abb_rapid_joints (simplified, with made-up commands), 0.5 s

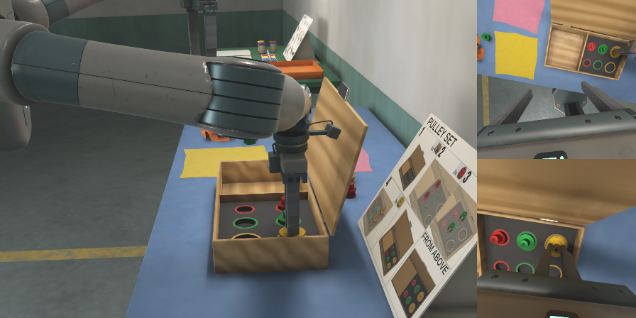R joints 82 42 -100 99 -99 76 -101, 608 -236 874, 0 0 -100, -33 -94 0, 21. L joints 107 34 -88 108 107 -97 75, 547 138 1172, 0 0 -100, 0 -100 0, 128. Torso joints 756. Base. Camera 177 -1153 1379, 31 89 -33, 94 -34 -4
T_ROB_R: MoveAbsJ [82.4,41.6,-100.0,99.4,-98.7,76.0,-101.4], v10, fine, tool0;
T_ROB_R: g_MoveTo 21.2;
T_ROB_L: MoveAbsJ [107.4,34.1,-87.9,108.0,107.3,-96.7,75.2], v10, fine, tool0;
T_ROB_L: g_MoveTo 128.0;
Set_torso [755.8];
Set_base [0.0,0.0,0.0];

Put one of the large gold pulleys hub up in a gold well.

T_ROB_R: MoveAbsJ [81.6,41.3,-100.2,98.8,-99.3,75.3,-101.6], v20, fine, tool0;
T_ROB_R: g_MoveTo 15.2;
T_ROB_L: MoveAbsJ [107.4,34.1,-87.9,107.8,107.3,-96.7,75.1], v10, fine, tool0;
